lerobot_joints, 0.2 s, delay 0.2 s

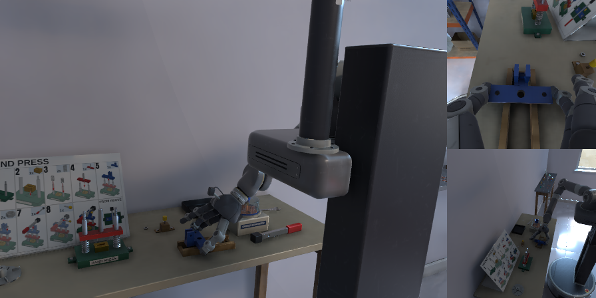R joints 52 89 40 117 -46 7 7, 432 163 38, 6 71 -71, 100 -7 2, 113, tips 0 -70 176, 30 105 172, 0 66 179, -30 106 171. Torso joints 978. Base. Camera -539 572 558, 88 -44 -20, -43 -90 5
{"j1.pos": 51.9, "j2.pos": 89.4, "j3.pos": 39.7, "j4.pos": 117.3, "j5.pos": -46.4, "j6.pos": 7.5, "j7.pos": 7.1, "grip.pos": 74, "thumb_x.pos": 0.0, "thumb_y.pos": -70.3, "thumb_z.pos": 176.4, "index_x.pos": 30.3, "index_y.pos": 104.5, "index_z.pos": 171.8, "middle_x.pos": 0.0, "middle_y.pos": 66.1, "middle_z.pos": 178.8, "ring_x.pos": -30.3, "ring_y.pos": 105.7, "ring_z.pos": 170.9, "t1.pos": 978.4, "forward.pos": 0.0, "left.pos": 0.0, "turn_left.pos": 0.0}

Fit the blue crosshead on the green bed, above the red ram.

{"j1.pos": 52.0, "j2.pos": 88.3, "j3.pos": 40.1, "j4.pos": 118.2, "j5.pos": -46.1, "j6.pos": 7.4, "j7.pos": 7.4, "grip.pos": 65, "thumb_x.pos": 0.0, "thumb_y.pos": -53.4, "thumb_z.pos": 177.3, "index_x.pos": 30.3, "index_y.pos": 94.5, "index_z.pos": 176.2, "middle_x.pos": 0.0, "middle_y.pos": 38.3, "middle_z.pos": 177.8, "ring_x.pos": -30.3, "ring_y.pos": 97.7, "ring_z.pos": 174.9, "t1.pos": 978.5, "forward.pos": 0.0, "left.pos": 0.0, "turn_left.pos": 0.0}
